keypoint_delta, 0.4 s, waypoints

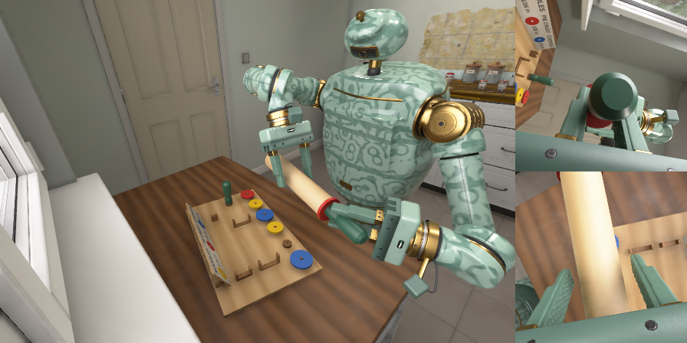R 72 285 485, 17 92 -36, -89 -1 -45, 64. L 134 300 362, -89 -5 45, 1 -100 -8, 25. Base. Camera 520, -2 48 88, 100 5 0

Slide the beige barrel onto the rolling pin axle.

R485449533493506514494505511 L505507501499518499499469496 B500500500
